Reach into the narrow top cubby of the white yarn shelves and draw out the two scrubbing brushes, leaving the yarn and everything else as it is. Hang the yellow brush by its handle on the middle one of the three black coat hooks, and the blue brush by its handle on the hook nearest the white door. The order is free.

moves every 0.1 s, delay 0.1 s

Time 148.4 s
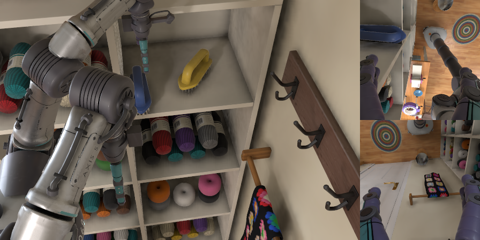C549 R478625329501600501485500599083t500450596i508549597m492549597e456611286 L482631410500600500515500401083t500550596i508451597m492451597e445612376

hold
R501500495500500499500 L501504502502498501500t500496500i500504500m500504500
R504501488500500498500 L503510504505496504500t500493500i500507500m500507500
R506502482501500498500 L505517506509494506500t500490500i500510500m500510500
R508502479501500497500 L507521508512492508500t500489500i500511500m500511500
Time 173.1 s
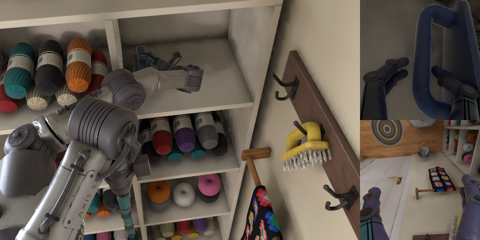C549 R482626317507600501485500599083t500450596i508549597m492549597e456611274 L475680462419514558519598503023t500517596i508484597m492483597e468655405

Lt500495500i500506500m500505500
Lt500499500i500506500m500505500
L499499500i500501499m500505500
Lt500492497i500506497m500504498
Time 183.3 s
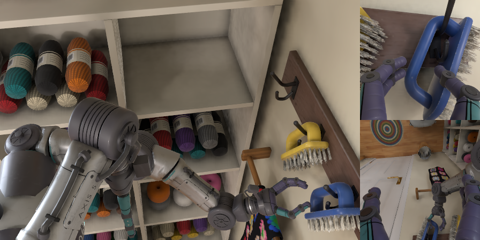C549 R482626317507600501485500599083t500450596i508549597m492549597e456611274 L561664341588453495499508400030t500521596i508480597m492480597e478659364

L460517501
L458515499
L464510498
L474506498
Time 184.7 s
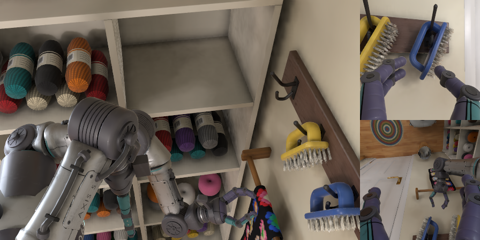C549 R482626317507600501485500599083t500450596i508549597m492549597e456611274 L538673341588453495499508400030t500521596i508480597m492480597e477649368

done
